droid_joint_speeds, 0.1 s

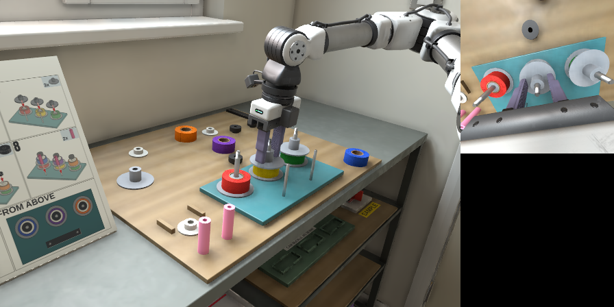R joints 59 103 -88 130 98 -82 71, 612 48 68, 5 0 -100, 2 -100 0, 40. Torso joints 564. Base. Camera 185 676 404, 59 -70 -41, -74 -67 7

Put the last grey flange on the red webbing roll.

[0.01, 0.04, 0.13, -0.02, 0.11, -0.07, -0.02, 0.63, 0.001, 0.000, 0.000, 0.00]
